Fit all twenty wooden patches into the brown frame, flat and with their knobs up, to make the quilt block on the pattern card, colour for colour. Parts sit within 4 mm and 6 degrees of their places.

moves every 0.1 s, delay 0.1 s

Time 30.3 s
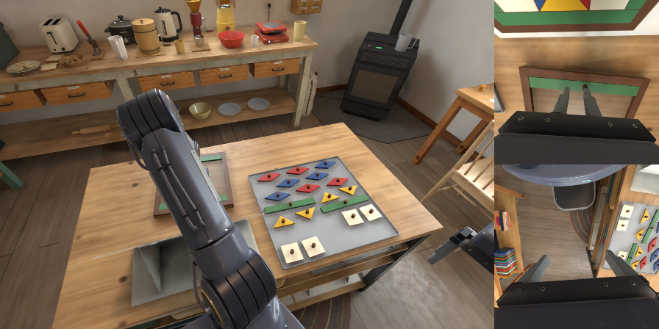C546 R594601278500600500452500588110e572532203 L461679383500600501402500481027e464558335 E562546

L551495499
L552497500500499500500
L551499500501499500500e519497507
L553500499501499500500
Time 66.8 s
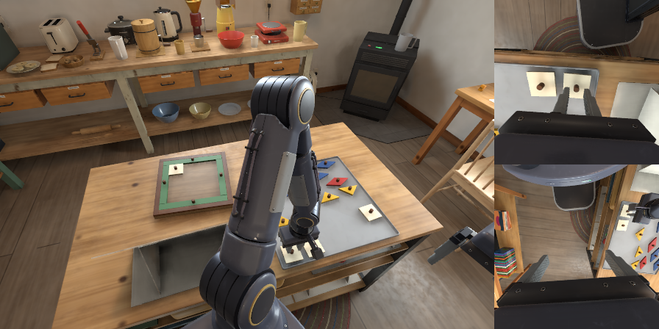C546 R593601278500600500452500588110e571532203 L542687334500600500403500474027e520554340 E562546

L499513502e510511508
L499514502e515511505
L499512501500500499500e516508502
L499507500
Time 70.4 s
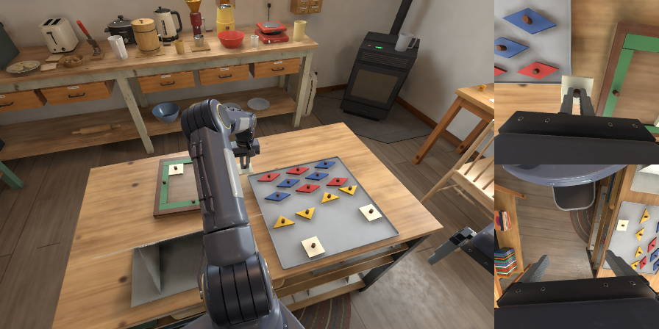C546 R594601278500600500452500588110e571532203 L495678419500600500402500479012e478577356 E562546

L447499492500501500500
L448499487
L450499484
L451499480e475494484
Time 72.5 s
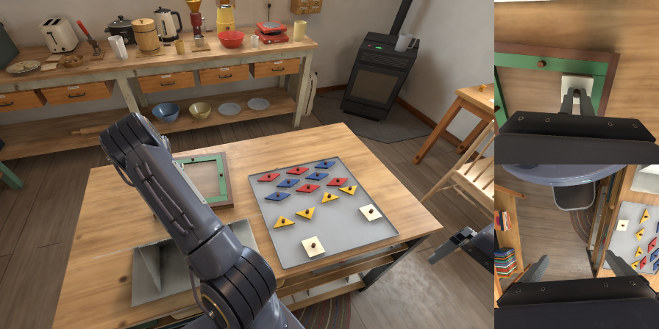C546 R594601278500600500452500588110e572532203 L431684391500600500402500482012e448573336 E562546

L500507500
L500506499
L498504497
L498504496
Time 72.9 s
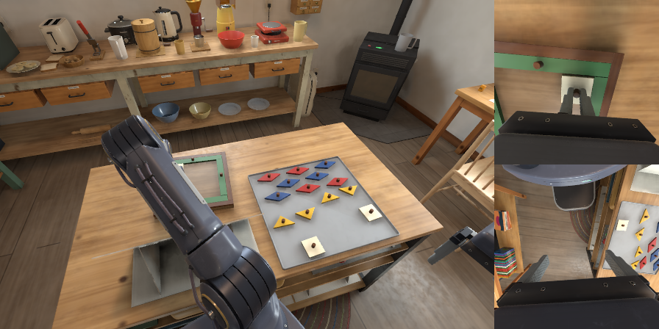C546 R594601278500600500452500588110e572532203 L431688391500600500402500482012e448575337 E562546

L498504497
L499503499
hold
hold
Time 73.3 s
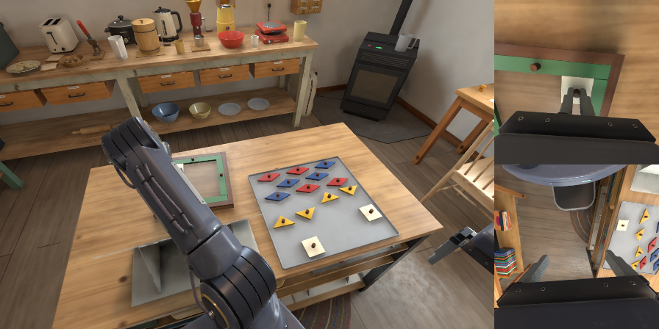C546 R594601278500600500452500588110e572532203 L431689390500600500402500482012e447576337 E562546

L499501499500500500515
hold
hold
hold
hold
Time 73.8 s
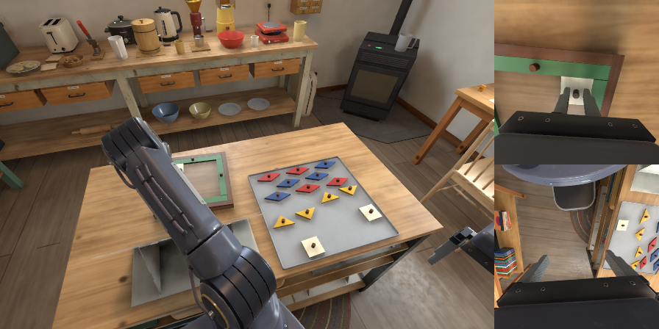C546 R594601278500600500452500588110e572532203 L430689390500600500402500482027e447576337 E562546

hold
L500494499
L500486499
L507480499
L518477498
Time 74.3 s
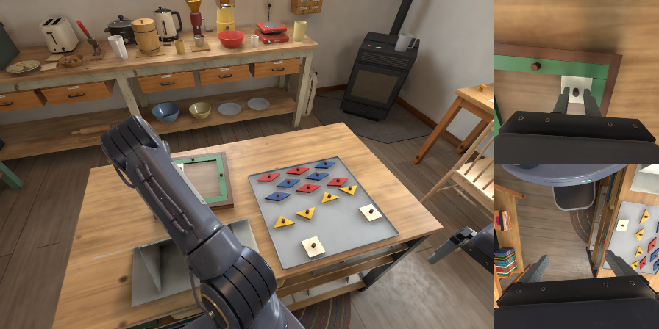C546 R594601278500600500452500588110e572532203 L431686390500600500402500482027e449572336 E562546

L532480497501500500500
L544486496501501500500
L552492495501501500500e521481500
L554496495501501500500e521484501
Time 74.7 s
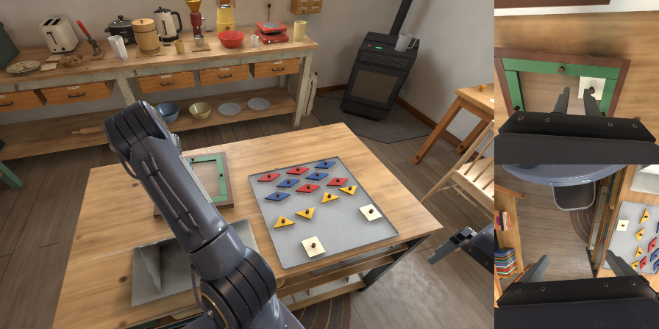C546 R594601278500600500452500588110e572532203 L446678389500600501402500482027e457562335 E562546

L554498495501501500500e522487504
L553499495501501500500e522489505
L553500495502501500500e523491506
L553500495e523493507
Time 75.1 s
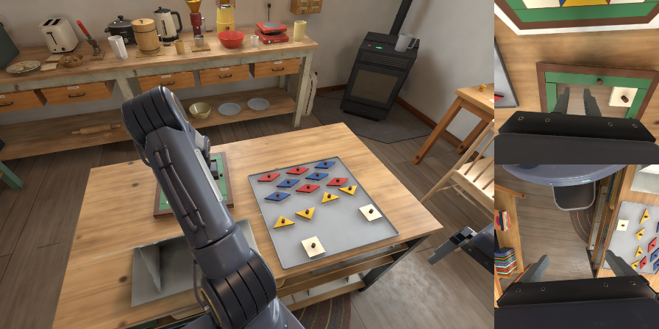C546 R594602278500600500452500588110e572532203 L470678387499600503401500484027e467557337 E562546

L553499495501500500500e523495507
L553499495501501500500e523497507
L554499495501501500500e524498508
L554499495501501500500
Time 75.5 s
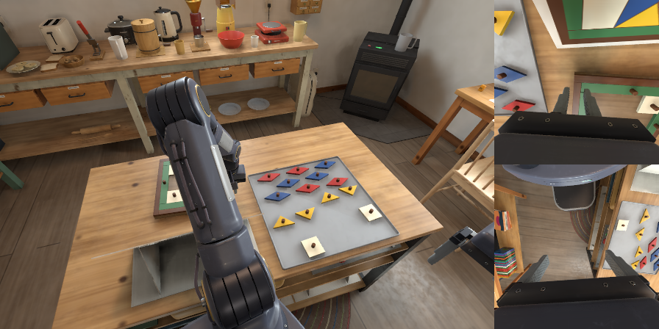C546 R594601278500600500452500588110e571532203 L494677385499600505401500485027e478555341 E562546

L554500495501501500500
L552500495
L553499495501500500500
L554499495502501500500
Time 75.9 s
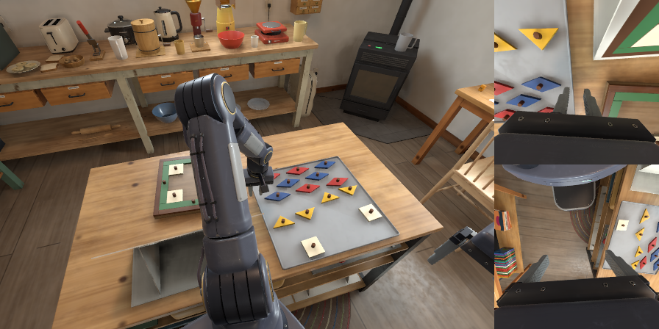C546 R594602278500600500452500588110e571532203 L518678384499600506401500486027e490556345 E562546

L553499495e526507509
L553500495501501500500e526509509
L553500495502501500500e529510508
L553499495e531510507
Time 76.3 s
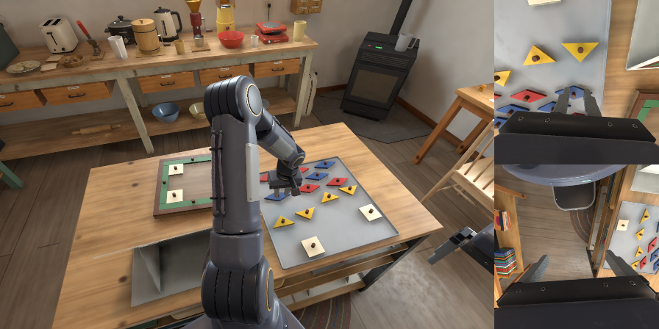C546 R593601278500600500452500588110e571532203 L541678382498600509401499487027e502560349 E562546

L554499495
L554499495501501499500
L553500495502501500500
L554499495502501500500
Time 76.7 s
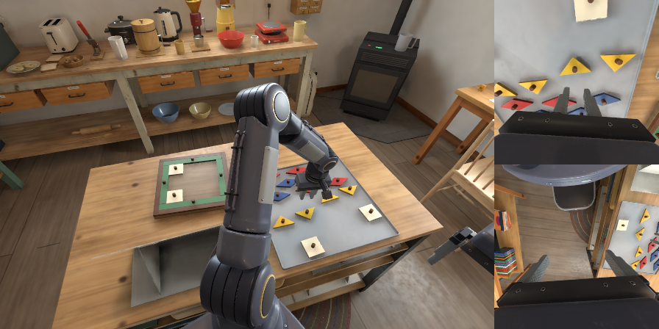C546 R593602278500600500452500588110e571532203 L565677380499599510401500488027e517565351 E562546

L554499495
L552499496501501500500e534520500
L552500495502501500500e534522498
L553500495
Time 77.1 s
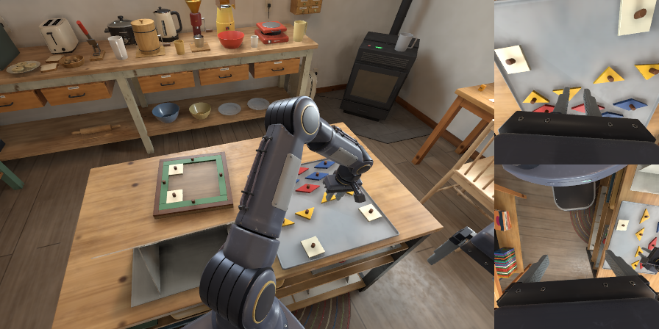C546 R593602278500600500452500588110e571532203 L589677378498599512401499489027e533574350 E562546

L553501495502501499500
L553503495
L548507496
L540512497501501500500
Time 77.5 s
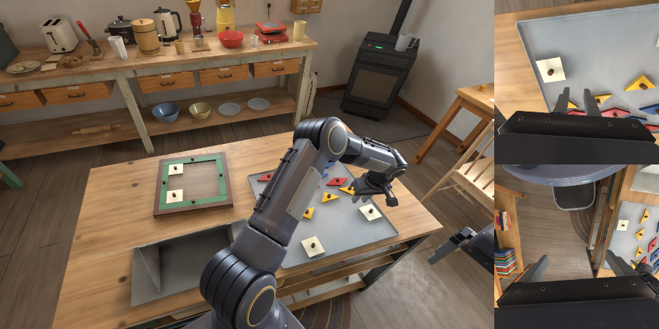C546 R593601278500600500452500588110e571532203 L613679376498599514400500490027e549586346 E562546

L529515498502501500500
L516517499
L505513500
L500506500
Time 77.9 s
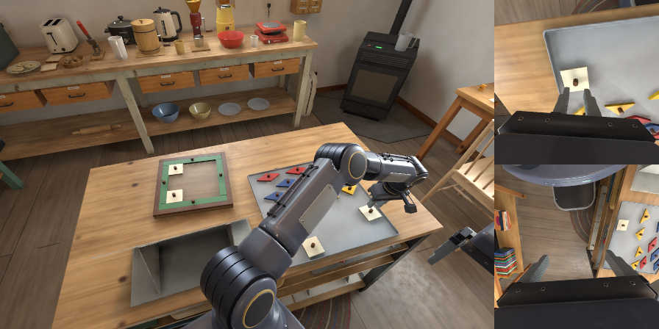C546 R593601278500600500452500588110e571532203 L623686376498599515400499491027e557596343 E562546

hold
L499500500
hold
L499504500
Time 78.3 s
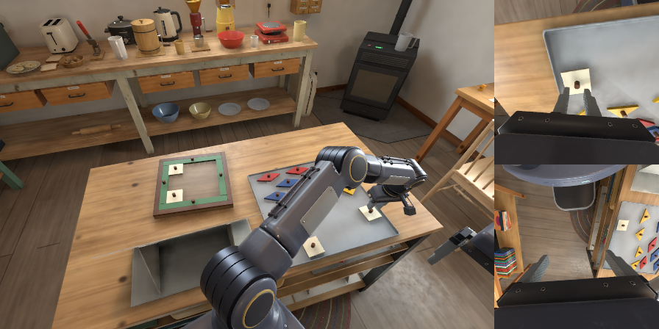C546 R593601278500600500452500588110e571532203 L624686376498599516400500491027e557596343 E562546

L499510499
L499514499
L499514500
L498510500
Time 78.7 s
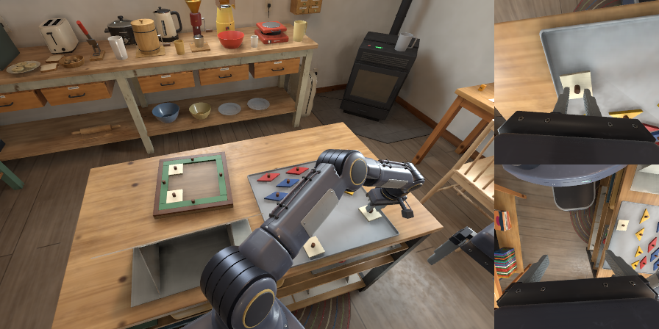C546 R593601278500600500452500588110e571532203 L624692376498599515400500491027e558599342 E562546

hold
hold
hold
L499499500500500500481
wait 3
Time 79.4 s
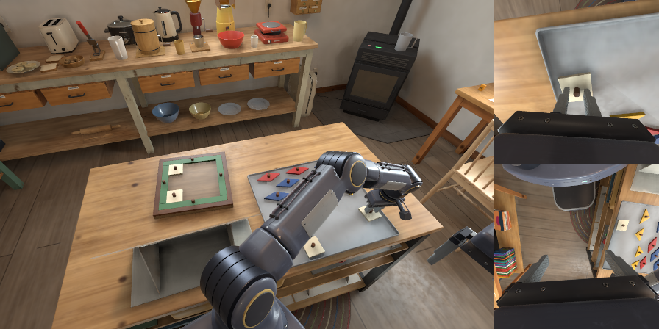C546 R593601278500600500452500588110e571532203 L624693376498599516400500491027e558600342 E562546

hold
hold
hold
hold
L499494499
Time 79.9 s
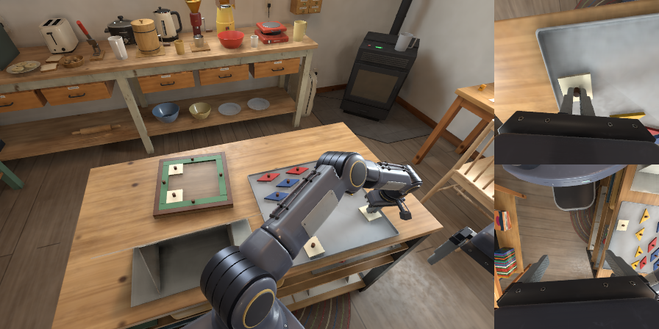C546 R593601278500600500452500588110e571532203 L624693376498599516400500491012e558600342 E562546

L499484499
L494474502e492484504
L485469505e483476508
L472473509500501500500
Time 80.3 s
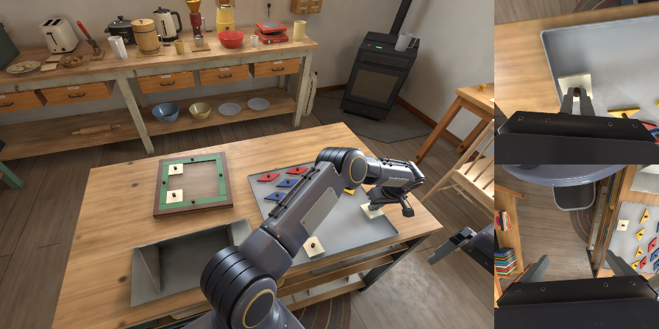C546 R593602278500600500452500588110e571532203 L622685376498599516400500491012e554592344 E562546

L459481514500502500500
L450489518
L448495519499501500500
L448498519499502500500
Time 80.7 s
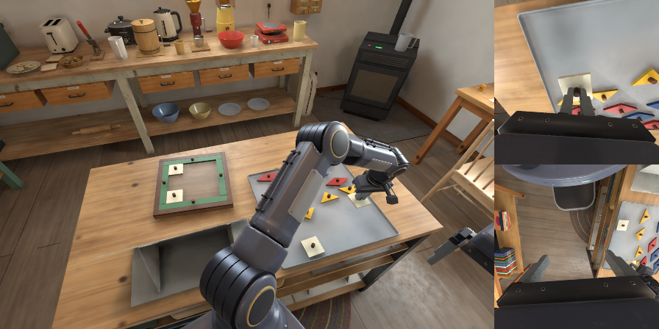C546 R593602278500600500452500588110e571532203 L604678383499599516400500493012e539580350 E562546

L446499519e461485512
L446499519500501500500
L447499519500502500500
L448499518
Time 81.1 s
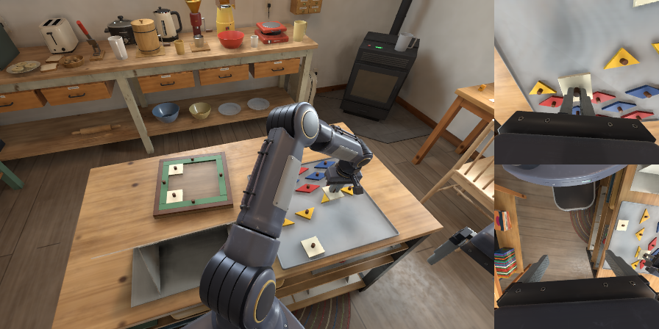C546 R593602278500600500452500588110e571532203 L581678391500599516400500495012e523573354 E562546

L447500518500501501500
L447500518500501501500
L446499519500502500500
L448499519e465497502
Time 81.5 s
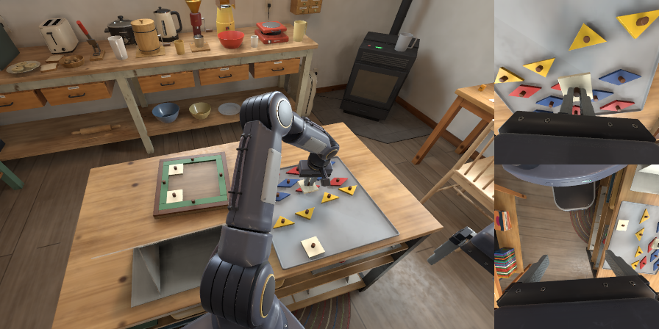C546 R593602278500600500452500588110e571532203 L556678400500599516400500498012e508569354 E562546

L446499519500501500500
L447500519500502500500
L449499518
L447499519500501500500
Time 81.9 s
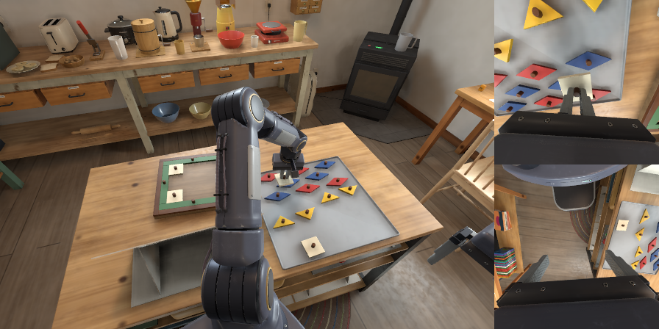C546 R593601278500600500452500588110e571532203 L535678407500599516400500500012e494568354 E562546

L447499519500502500500
L448500518
L448500518500501500500e471508499
L447499518500501500500e471510499
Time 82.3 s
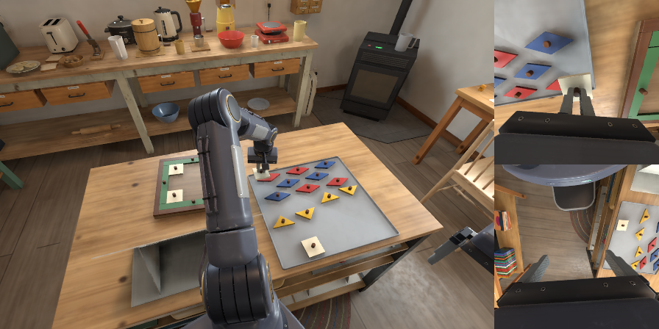C546 R594601278500600500452500588110e571532203 L513678416500599515400500502012e482570353 E562546

L446499519501502500500e473511498
L447500518e476513499
L448500518500501500500e477515500
L447499518500501500500e478518501
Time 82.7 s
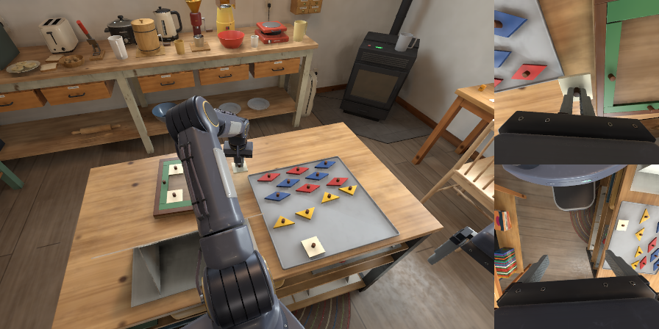C546 R594601278500600500452500588110e571532203 L489678424501599516400500505012e471576353 E562546

L448500518501502500500
L453502516
L460503513500501501500
L470506510
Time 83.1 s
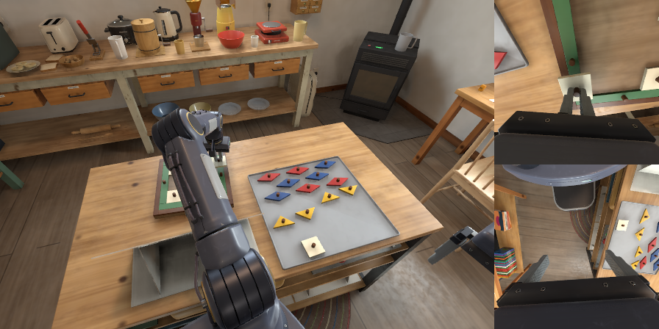C546 R594601278500600500452500588110e572532203 L468678431502599516400500507012e463585353 E562546

L481508507
L489507503
hold
L499499499
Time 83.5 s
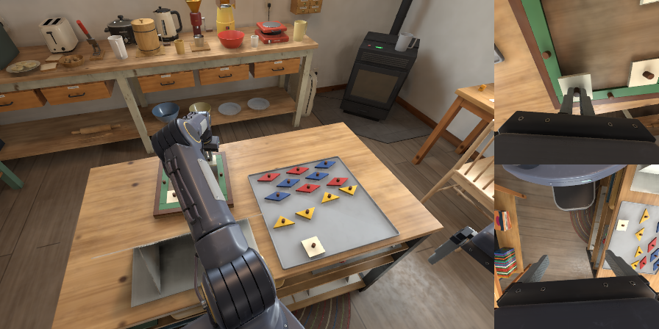C546 R594601278500600500452500588110e572532203 L461681434501599515400500507012e462589354 E562546

L500499499500501500500
L500499499
hold
L500501499
